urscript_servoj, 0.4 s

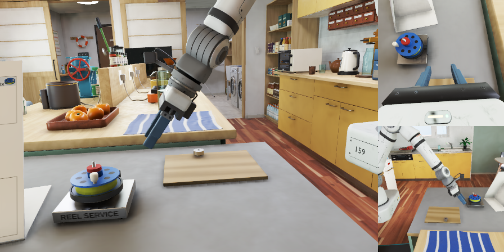R joints 9 30 115 -61 0 -123, 659 -91 93, 57 -8 -82, -9 -99 4, 50. Torso joints 478. Base. Camera 685 478 255, -19 -95 -24, -98 20 -5
servoj([0.1526, 0.5236, 2.0030, -1.0562, -0.0043, -2.1550])
rq_move(139)
set_torso([0.478])
set_base([0.000, 0.000, 0.0000])

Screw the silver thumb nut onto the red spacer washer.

servoj([0.2198, 0.4823, 2.0891, -0.7922, -0.0622, -2.4748])
